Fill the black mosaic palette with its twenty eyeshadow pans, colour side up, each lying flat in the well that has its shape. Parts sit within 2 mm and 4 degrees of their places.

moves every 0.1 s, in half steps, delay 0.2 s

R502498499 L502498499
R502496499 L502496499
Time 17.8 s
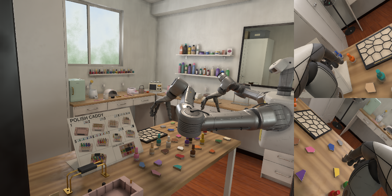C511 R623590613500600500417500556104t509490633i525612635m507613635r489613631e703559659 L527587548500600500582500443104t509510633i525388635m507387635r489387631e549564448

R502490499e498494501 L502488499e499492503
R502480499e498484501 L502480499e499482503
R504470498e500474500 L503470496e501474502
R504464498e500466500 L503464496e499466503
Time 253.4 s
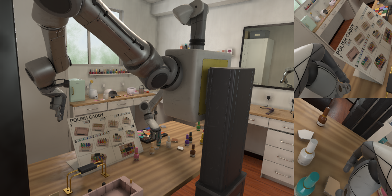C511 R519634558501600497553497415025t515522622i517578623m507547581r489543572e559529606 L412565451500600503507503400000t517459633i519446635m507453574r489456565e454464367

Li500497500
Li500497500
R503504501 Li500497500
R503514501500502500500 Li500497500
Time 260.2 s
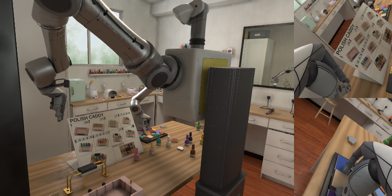C511 R500639632501600503579498562019t516526622i517574624m507548568r488547560e538529596 L412565451500600503507503400000t517459633i519446635m507453574r489456565e454463367

Rt500504499i501495499 Li500497500
Rt500499500i500501500 Li500497500
Li500497500
Rt500498500 Li500497500
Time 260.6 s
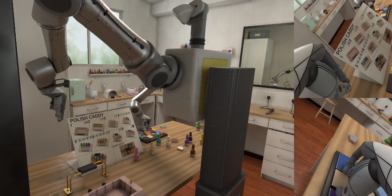C511 R500641632501600503579498562019t516526622i517574624m507548568r488547560e538530595 L412564451500600503507503400000t517459633i520446635m507453574r489456565e454463367

Ri500502500 Li500497500
Rt499496500i499504500 Li500498500
Rt499495501
Rt499495501i499504500
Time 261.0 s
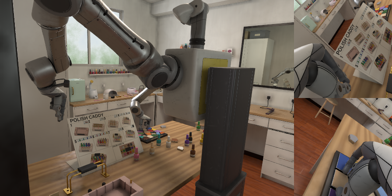C511 R500641632501600503579498562020t516526622i517575624m507548568r488547560e538530595 L412565451500600503507503400000t517459633i520446635m507453574r489456565e454463367

Rt499495501 Li500497500
Li500497500
Li500497500
Ri500499500 Li500497500
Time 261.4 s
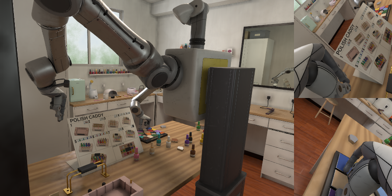C511 R500641632501600503579498562025t515522622i517579624m507548568r488547560e538530595 L412565450500600503507503400000t517459633i520446635m507453574r489456565e454463367

Li500497500
Li500497500
R504498500 Li499497500
R504482500502502499500 Li499498500
R504460498502508499500t500497500i500503500m500500502r500499502
R504442495500522500500t500500499m500499506r500498505
R511434492500538500500t501502500i500502500m500498508r500499506 Li500497500
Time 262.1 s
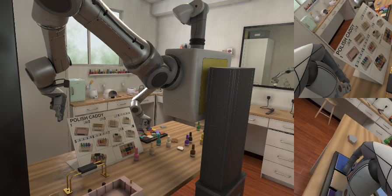C511 R500639632501600503579497561028t514519623i517578624m507548568r488547560e538529596 L412565451500600503507503400000t517459633i519446635m507453574r489456565e454464367

R520432482500550500500m500499508r501499506e506470511 Li500497500
R527436474497558499500m500500505r501499505e510468510 Li500497500
R533446464497562499500m500501503r500498504e517480514 Li500497500
R539458458497566499500r500499503e526492518 Li500497500
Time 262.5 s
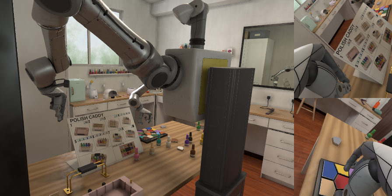C511 R502628630501600504590497544028t515520622i517581624m507546575r489545566e540520599 L412565450500600503507503400000t517459633i519446635m507453574r489456565e454464367

R542474456497566499500m500500501 Li500497500
R542484456497566499500m500500501 Li500497500
R542490456497566499500 Li500497500
R543494458497568499500 Li500497500
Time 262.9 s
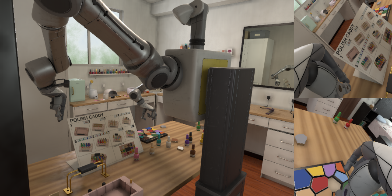C511 R509617621503600502600498492027t515521623i517581624m507547579r489543571e546516603 L412565451500600503507503400000t517459633i520446635m507453574r489456565e454464367

R541496459497568499500 Li500497500
R540498460498568501500 Li500497500
R541500459498568501500 Li500498500
R540500460498568501500e572502520
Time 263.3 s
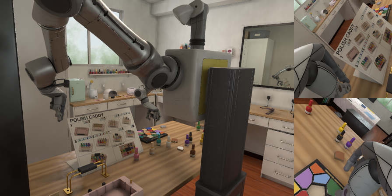C511 R517615611503600501584497445027t515521623i517581624m507547580r489543571e558516607 L412565451500600503507503400000t517459633i520446635m507453574r489456565e454464367

R540500460496568502500e576500518
R538500461496568502500 Li500497500
R538500461498568501500 Li500497500
R538500461498568501500 Li500497500
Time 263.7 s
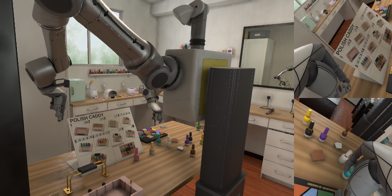C511 R525615602503600499547498412027t515521623i517581624m507547580r489543571e574516611 L412564451500600503507503400000t517459633i520446635m507453574r489456565e454464367

R538500461496568502500 Li500497500
R538500461497568504500 Li500497500
R540498460499568503500 Li500497500
R540498460498568501500 Li499497500
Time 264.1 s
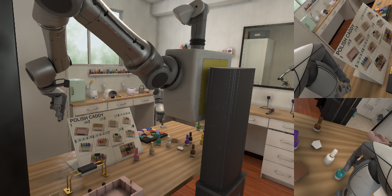C511 R532615593502600498498498400027t515521623i517581624m507547580r489543571e594514612 L412564451500600503507503400000t517459633i520446635m507453574r489456565e454464367

R539500458499568503500 Li499497500
R539500458499568503500 Li500498500
R541500457499568503500
R541500457499568503500
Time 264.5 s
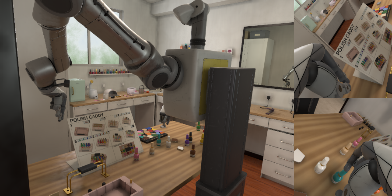C511 R539615584500600498450498414027t515521623i517581624m507547580r489543571e614511609 L412564451500600503507503400000t517459633i519446635m507453574r489456565e454464367

R542500456499568503500 Li500497500
R543504454499566503500 Li500497500
R542508452501566502500 Li500497500
R544514451500566500500 Li500497500
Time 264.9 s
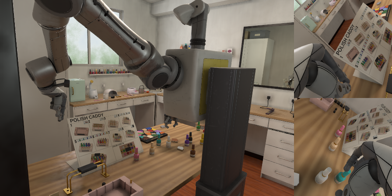C511 R547615575498600498414497449027t515521623i517581624m507547580r489543571e630508604 L412564451500600503507503400000t517459633i520446635m507453574r489456565e454464367

R544524451500566500500 Li500497500
R543536454503564501500 Li500497500
R537550459503560501500 Li499497500
R530560468501554502500 Li499498500
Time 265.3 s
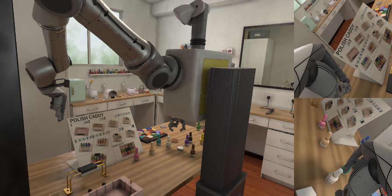C511 R555618565498600498400497496027t515521623i517581624m507547580r489543571e639512599 L412564451500600503507503400000t517459633i520446635m507453574r489456565e454464367

R521558480502542499500
R510550490502530499500
R504530495503516501500 Li500497500
R504512498503506501500 Li500497500
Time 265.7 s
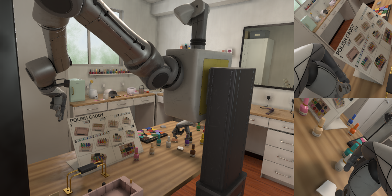C511 R561630558497600500406497535027t515521623i517581624m507547580r489543571e641530596 L412564451500600503507503400000t517459633i519446635m507453574r489456565e454464367

Li500497500
Li500497500
Li500497500
R502508499 Li500497500
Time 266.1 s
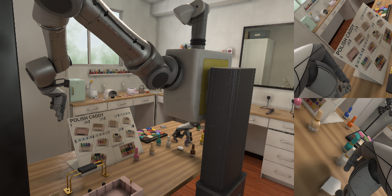C511 R561634557497600501409497541027t515521623i517581624m507547580r489543571e640536595 L412564451500600503507503400000t517459633i519446635m507453574r489456565e454464367

R499520498499500498500 Li500497500
R499528498 Li500497500
R499530498e485522501 Li500497500
R502528499 Li500497500
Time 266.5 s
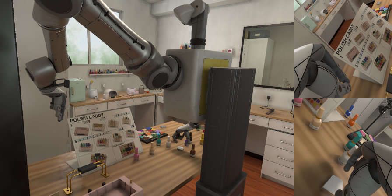C511 R561637557498600501409498541027t515521623i517581624m507547580r489543571e639537595 L412564451500600503507503400000t517459633i520446635m507453574r489456565e454464367

R502524499 Li500497500
R504516500 Li500498500
R502508499
hold
